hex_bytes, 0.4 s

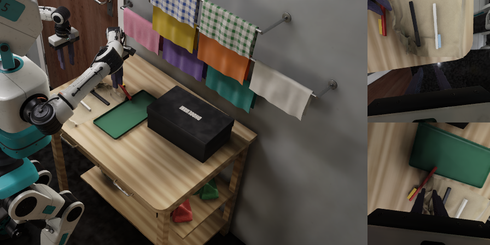R -207 1418 1693, 3 100 -6, -54 -4 -84, 24. L -442 1372 1759, 0 100 1, -70 1 -72, 39. Base. Camera 1480, 5 70 72, 100 -7 0

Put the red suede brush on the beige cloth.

86773A81D7F17FCB89D02800800800800800800B2E800800800
